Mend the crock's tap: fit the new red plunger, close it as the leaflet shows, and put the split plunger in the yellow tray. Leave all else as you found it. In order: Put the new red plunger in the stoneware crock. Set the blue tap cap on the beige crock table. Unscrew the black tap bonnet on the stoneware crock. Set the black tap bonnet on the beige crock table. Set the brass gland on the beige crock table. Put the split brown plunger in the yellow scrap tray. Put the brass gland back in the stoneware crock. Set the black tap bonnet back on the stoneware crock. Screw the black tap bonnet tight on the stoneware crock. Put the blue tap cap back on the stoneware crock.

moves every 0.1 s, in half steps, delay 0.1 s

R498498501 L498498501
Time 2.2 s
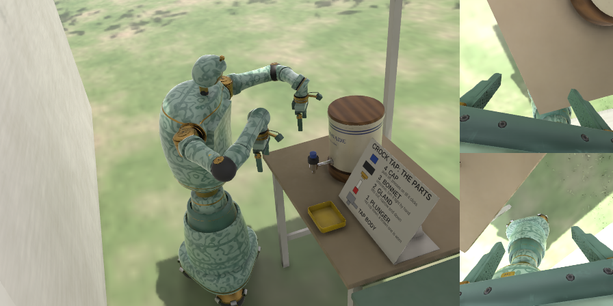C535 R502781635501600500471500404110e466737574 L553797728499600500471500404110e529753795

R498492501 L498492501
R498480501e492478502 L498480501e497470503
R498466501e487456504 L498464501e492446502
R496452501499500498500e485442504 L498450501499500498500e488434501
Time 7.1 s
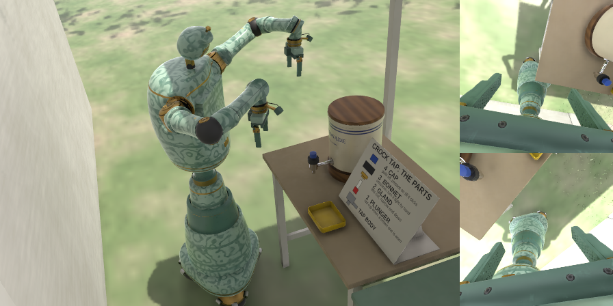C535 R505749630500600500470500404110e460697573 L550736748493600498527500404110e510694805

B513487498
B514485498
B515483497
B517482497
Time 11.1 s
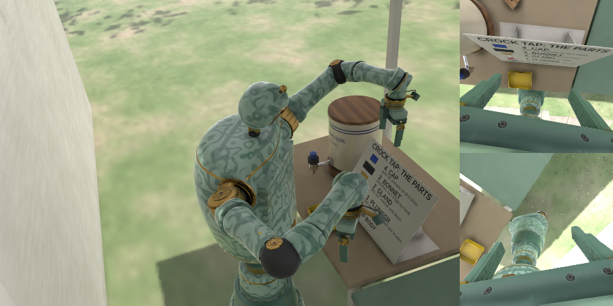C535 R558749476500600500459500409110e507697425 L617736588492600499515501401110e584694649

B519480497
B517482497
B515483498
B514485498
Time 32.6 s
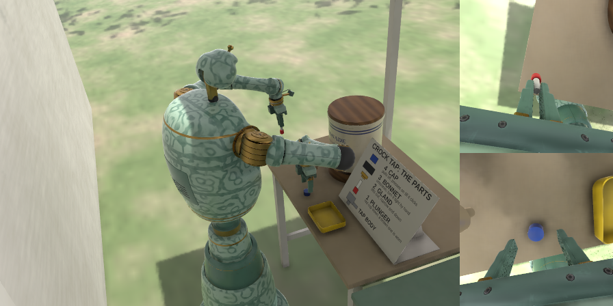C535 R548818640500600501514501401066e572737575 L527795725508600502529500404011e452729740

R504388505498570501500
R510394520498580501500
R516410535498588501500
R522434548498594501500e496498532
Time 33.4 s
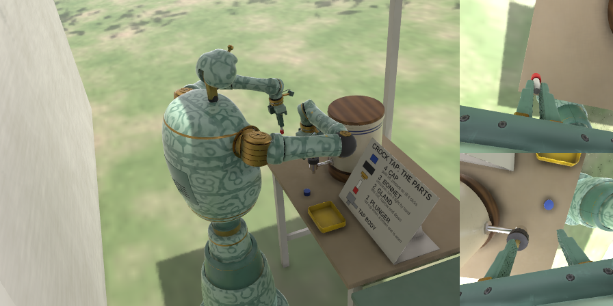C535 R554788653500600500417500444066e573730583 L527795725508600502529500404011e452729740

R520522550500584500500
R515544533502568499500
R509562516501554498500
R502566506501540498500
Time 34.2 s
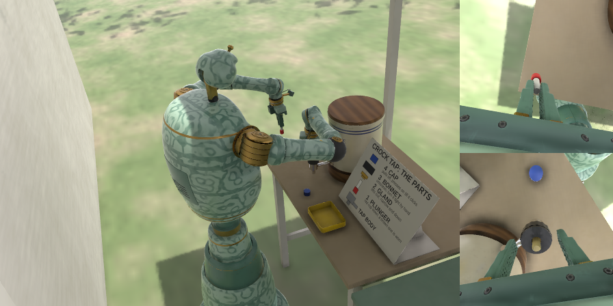C535 R559806664500600500402500522066e566744592 L527795725508600502529500404011e452729740

hold
hold
R498496499
R498496499500500500471
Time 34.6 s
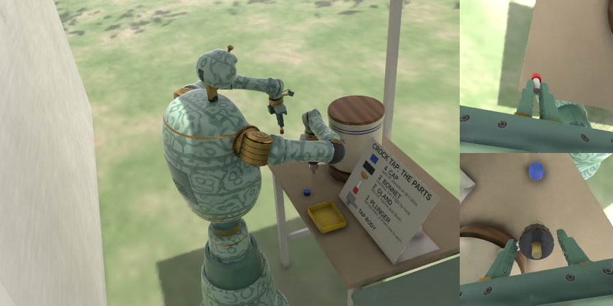C535 R559808664500600500402500521066e566744592 L527795725508600502529500404011e452729740

R498496499500498500500
R498498499500480500500
R496498499500440500500
R496498499500404500500
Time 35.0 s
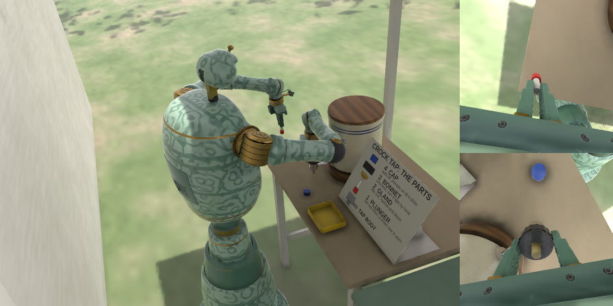C535 R559807664500600500401500511049e566744592 L527795725508600502529500404011e452729740

R493498498500388500500
R493498498500384500500
R493498496500386500500e505482505
R493498496500386500500
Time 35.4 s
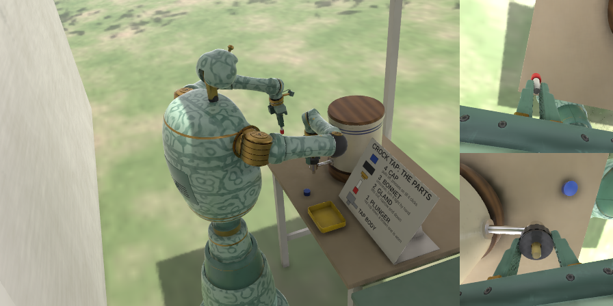C535 R558807664500600500428500430049e568737594 L527795725508600502529500404011e452730740

R492498494500386500500
R492498494502386499500
R492500494502386499500
R493500491500386500500
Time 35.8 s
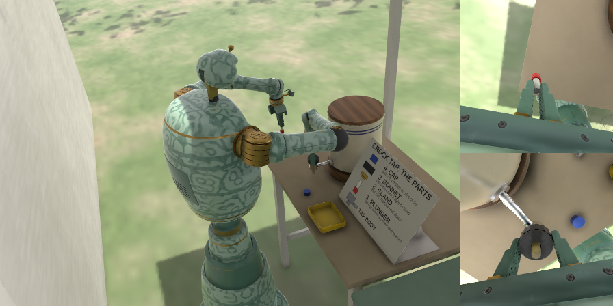C535 R558807664501600500502500400048e569731595 L527795726508600502529500404011e452730740

R493500491500386500500e501486504
R493500491500386500500e501488502
R495500489499386502500e501486504
R495500489499402502500
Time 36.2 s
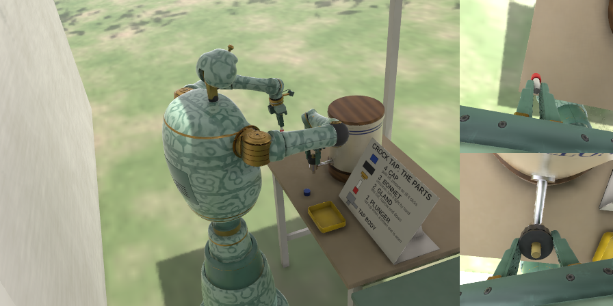C535 R558807664501600501574500433048e569727596 L527795726508600502529500404011e452729740

R495500489498444501500
hold
hold
R496500493498502501513
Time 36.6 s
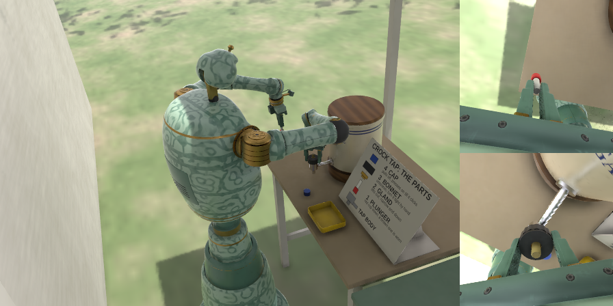C535 R558807664501600501588500453048e570725596 L527795726508600502529499404011e452730740

R496500495498512501500
R497500497498550501500
R500496500500588500500
R501496502500608500500
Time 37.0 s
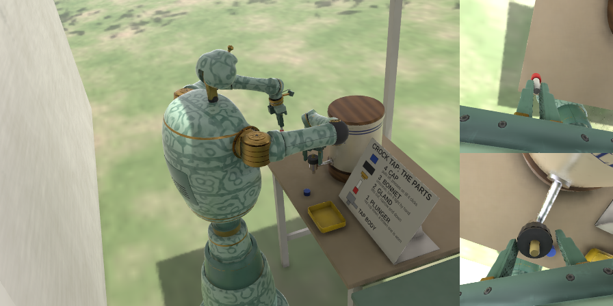C535 R558807663500600500568500427061e569727596 L527795725508600502529500404011e452729740

R500498500500614500500
R500498500500614500500e496532493
R500498500500614500500
R500496500500614500500
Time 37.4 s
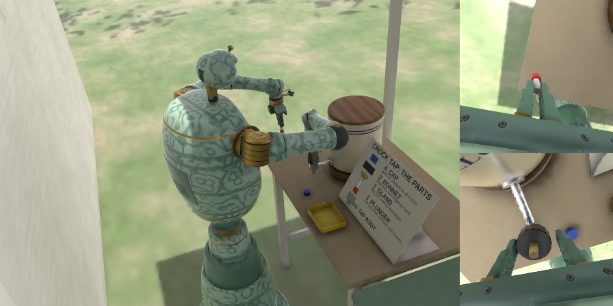C535 R558807663500600500504500400061e569731595 L527795725508600502529500404011e452729740

R500498500500612500500
R498498501500612500500
R500498500500614500500e492534494
R500498500500612500500
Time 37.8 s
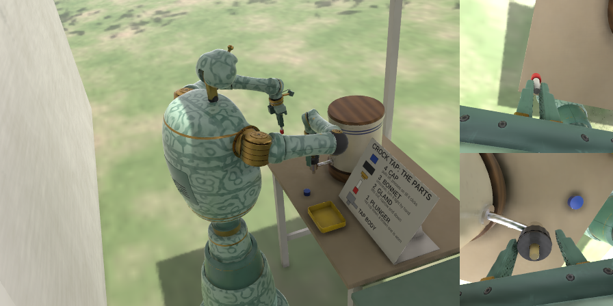C535 R558807663500600500423500436061e568737593 L527795725508600502529500404011e452729740

R500498500500612500500
R498496501499612498500
R500496500499606498500e489532497
R498498501500570500500
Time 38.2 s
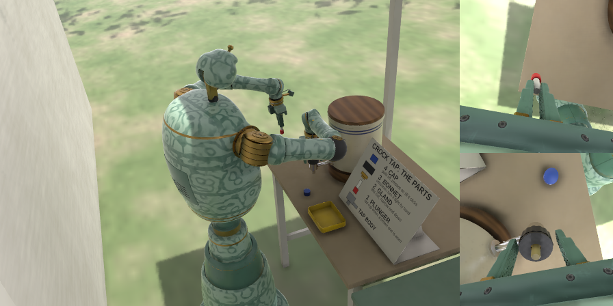C535 R558807663500600500401500510061e566743592 L527795725508600502529500404011e452729740

hold
R499498498
hold
R499498498500500500475
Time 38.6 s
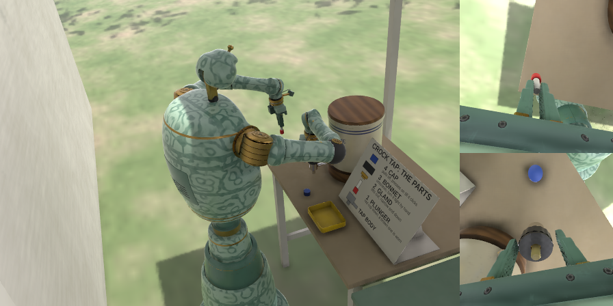C535 R558807663500600500402500522061e566744592 L527795725508600502529500404011e452729740

R500498500500498500500
R500498500500488500500
R498498501500450500500
R498498501500412500500
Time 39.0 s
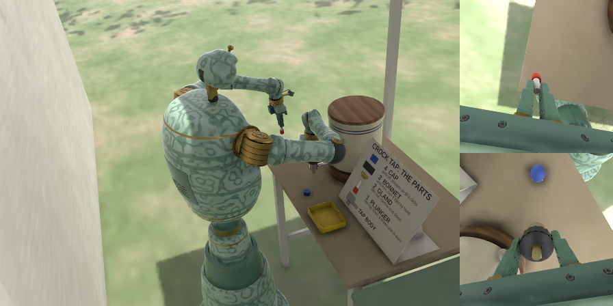C535 R559807663500600500400500508048e566743592 L527795725508600502529500404011e452729740

R498498501500390500500
R498498501500386500500
R496498499500388500500e504480507
R496498499500388500500
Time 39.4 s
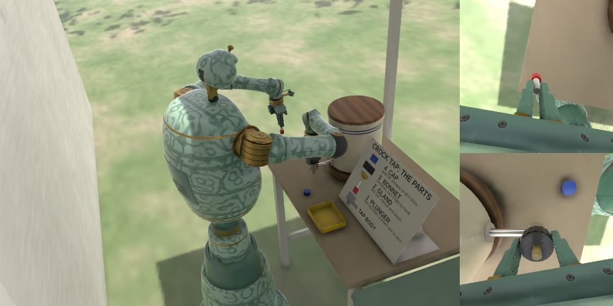C535 R559807663500600500424500435048e568737593 L527795725508600502529500404011e452729740

R496498499500386500500
R496498499500386500500
R496498499500386500500
R496498499500386500500e500486508
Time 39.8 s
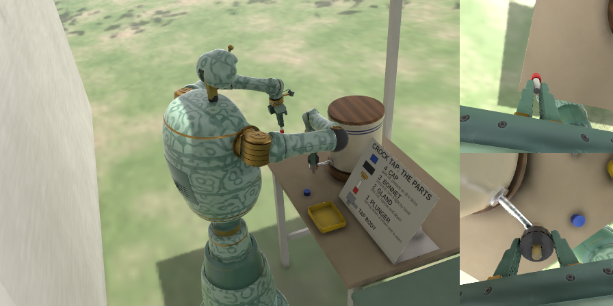C535 R559807664500600500496500400048e569731595 L527795725508600502529500404011e452729740

R495498497500386500500
R495500497500386500500
R495500497500386500500
R495500497501394502500
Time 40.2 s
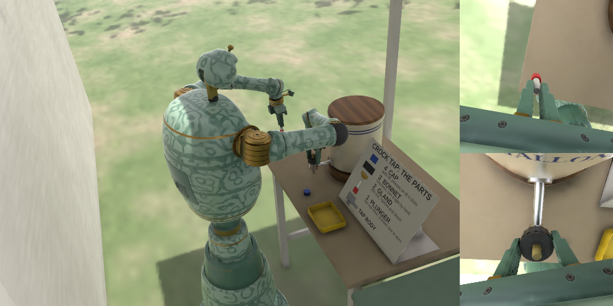C535 R559807664501600500570499429048e569727597 L527795726508600502529500404011e452729740

R495500497501432502500
hold
R496500495501496502500
hold
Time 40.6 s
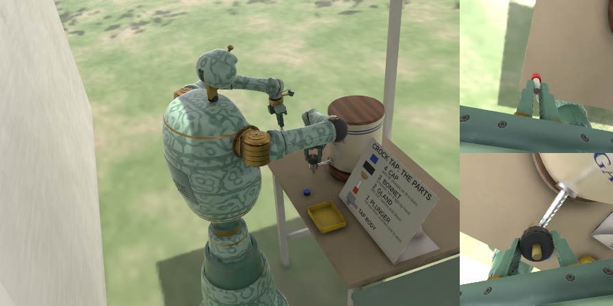C535 R559807664501600500588499453048e569725598 L527795726508600502529500404011e452729740

R499498498500500500500
hold
hold
hold
R499498498500500500500
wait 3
R499498498500500500513
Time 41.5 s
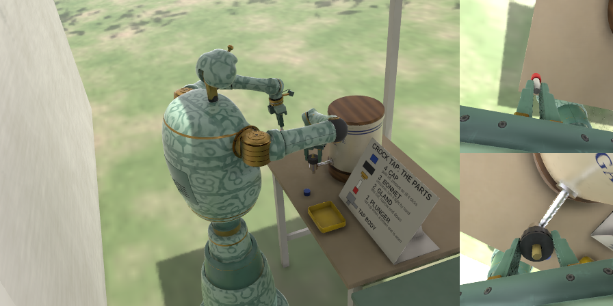C535 R559807664501600500588499453048e569725598 L527795725508600502529500404011e452729740

R497498497500504500500
R497500497501512502500
R497498497501548502500
R499498498500588500500
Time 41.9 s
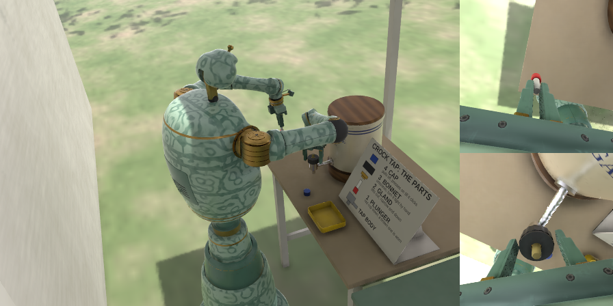C535 R558807664500600500581500441061e569726597 L527795725508600502529500404011e452729740

R499498498499610498500
R500498500500614500500
R498496499500614500500
R499496498500612500500e497530490
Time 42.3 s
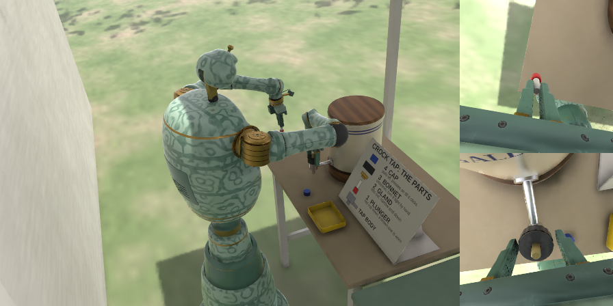C535 R559807664500600500524500403061e569728596 L527795725508600502529500404011e452729740

R498498501500612500500
R500498500500614500500
R500498500499614498500
R499498498499612498500
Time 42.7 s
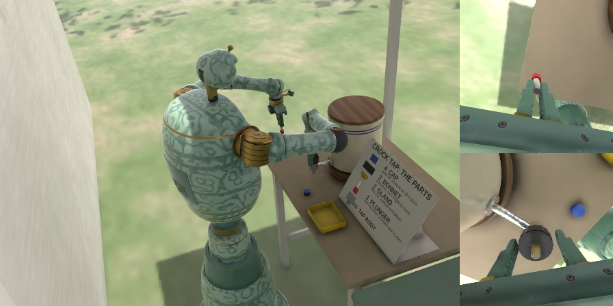C535 R559807664500600500437500422061e568735594 L527795725508600502529500404011e452729740

R498498499500612500500e493534491
R499496498500612500500
R499498498500612500500
R500498500499606498500
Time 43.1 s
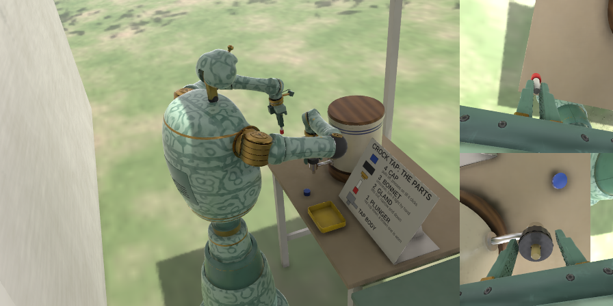C535 R558807663500600500400500491061e567740593 L527795725508600502529500404011e452729740

R498498501499568498500
R498498501500526500500
hold
R499498498500500500500
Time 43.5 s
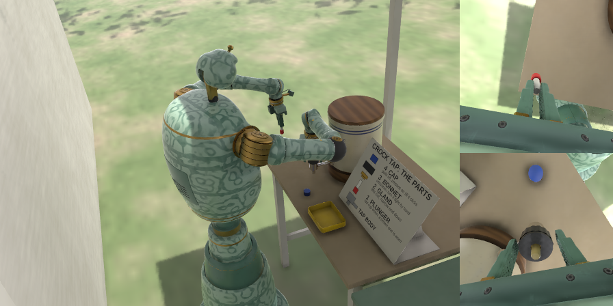C535 R558807663500600500402500522061e567742592 L527795725508600502529500404011e452729740

hold
hold
R500496500500498500476
R500496500500488500500
R500498500500452500500
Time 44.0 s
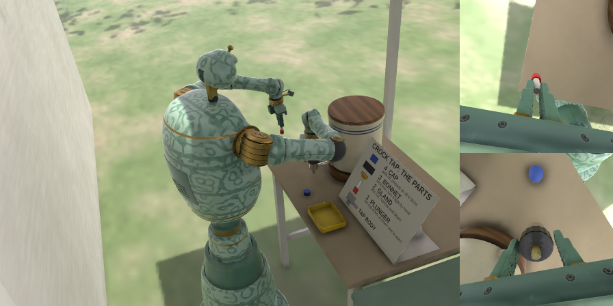C535 R558807663500600500402500519049e567742592 L527795725508600502529500404011e452729740

R498498501500412500500e503488503
R498498501500392500500
R498498501500386500500
R498498501500386500500
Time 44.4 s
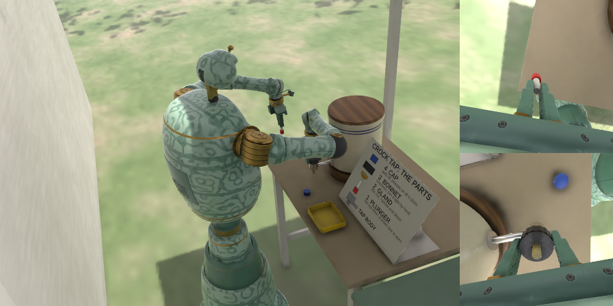C535 R559807663500600500413500451049e568737594 L527795725508600502529500404011e452729740

R498498499500386500500
R498498499500386500500
R496498499501388502500
R496498499501388502500e500488506
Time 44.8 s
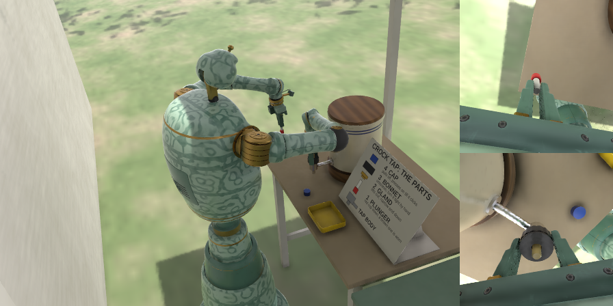C535 R559807664501600500466500406049e569733595 L527795725508600502529500404011e452729740

R496498499501386502500
R496500499501386502500
R498500499501386502500
R498500499501386502500
